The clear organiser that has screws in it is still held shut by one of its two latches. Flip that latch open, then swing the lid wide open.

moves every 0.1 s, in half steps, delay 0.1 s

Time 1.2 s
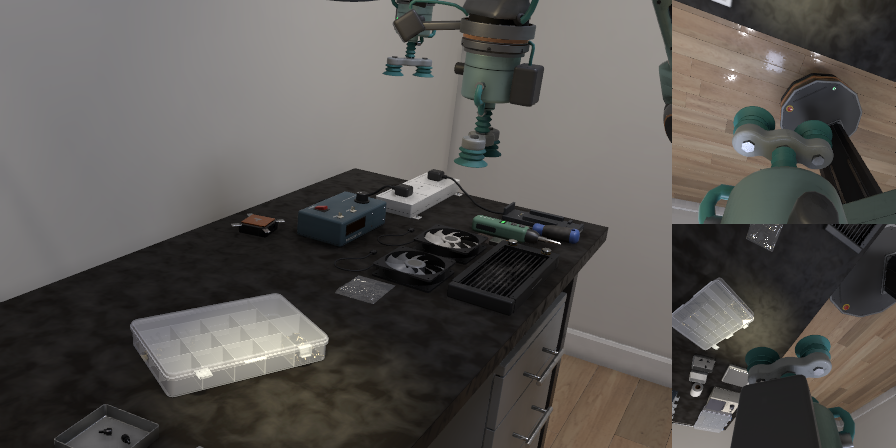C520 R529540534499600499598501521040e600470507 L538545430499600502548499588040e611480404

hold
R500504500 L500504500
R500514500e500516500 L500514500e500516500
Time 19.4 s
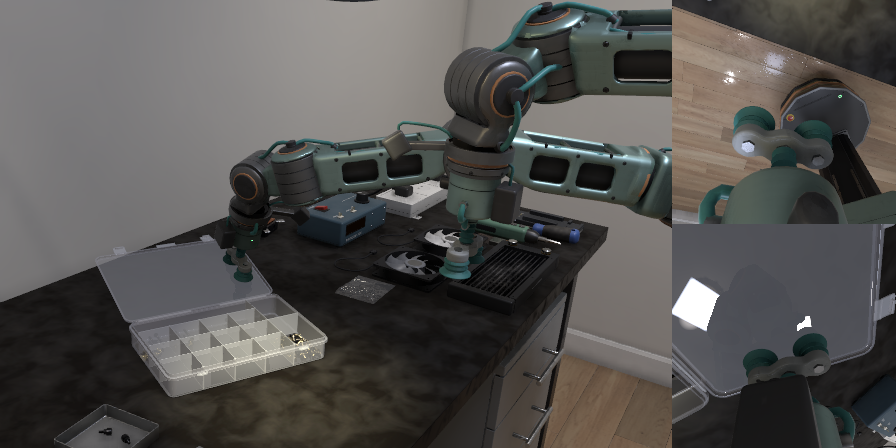C520 R466628539482595527451468581000e554566519 L538575432499600501548500588040e610510406

hold
hold
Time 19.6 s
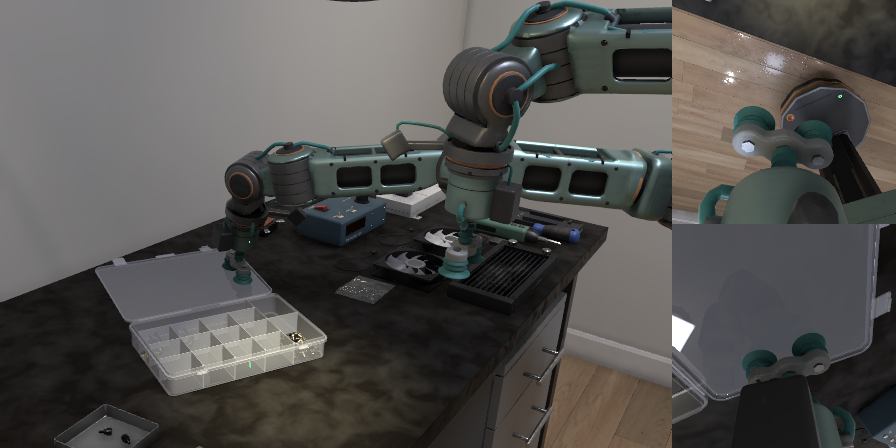C520 R466629540485596522451473583000e554570520 L538575430499600501548499588040e611510405

R498506500
R498506500502500500530
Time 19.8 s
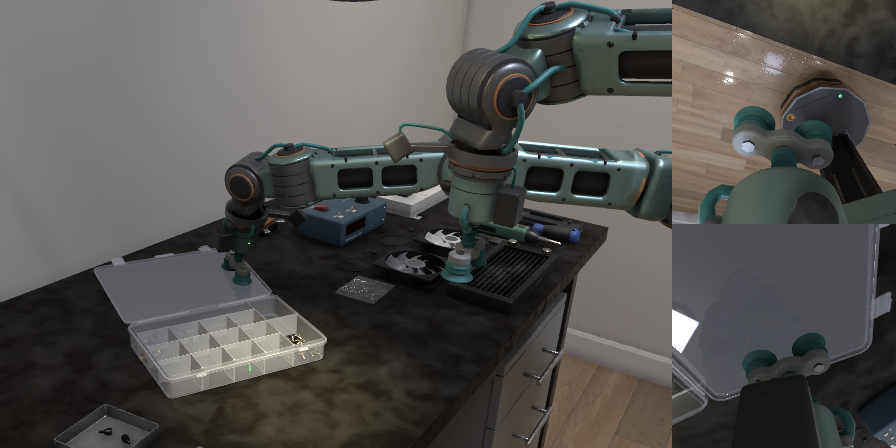C520 R466629538484596524451472582000e554570520 L538575429499600502548499588040e611510404

hold
hold
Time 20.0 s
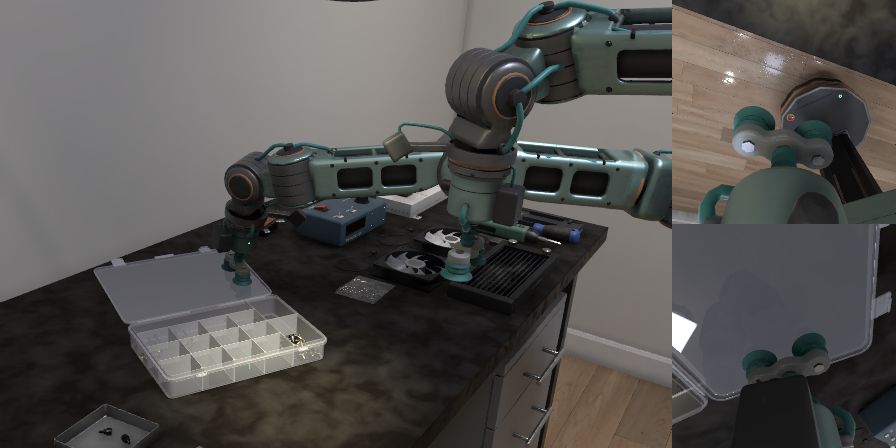C520 R466629539485596523451473583000e554571520 L538575430499600502548499588040e611510404

hold
hold
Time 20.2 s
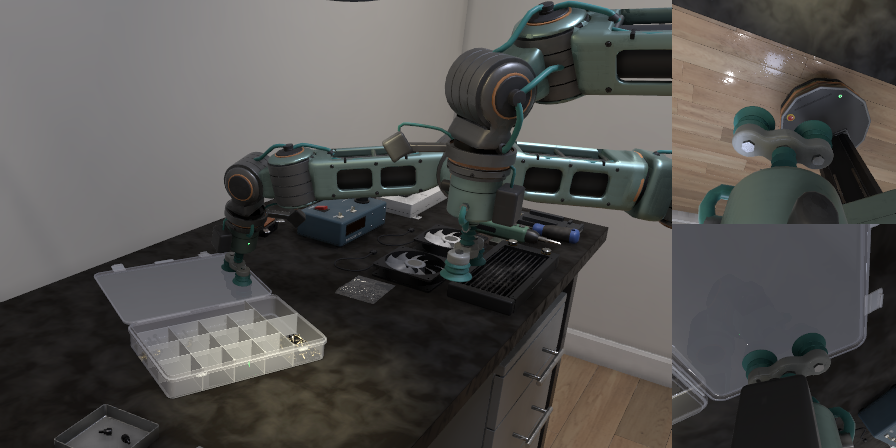C520 R465630539485596523451473582040e554571520 L538575430499600502548499588040e611510404

hold
R502494498502502502500
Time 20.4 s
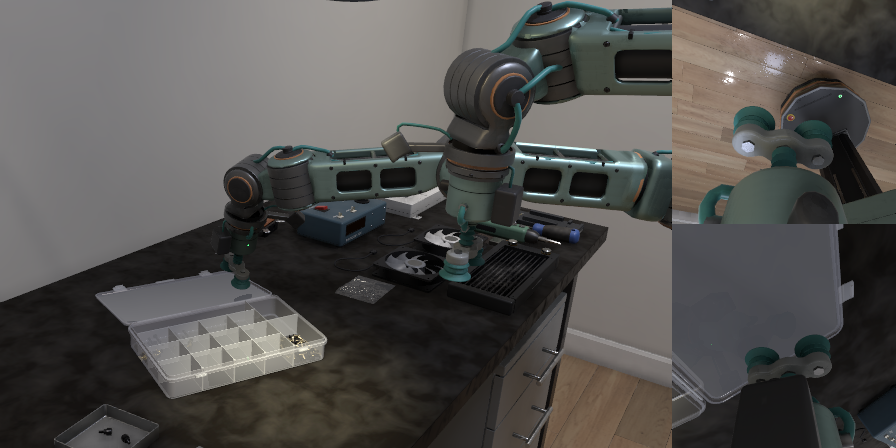C520 R465630539485596524451472582040e554571520 L538575430499600501548499588040e611510404

R512474494504502504500
R524448487508500506500
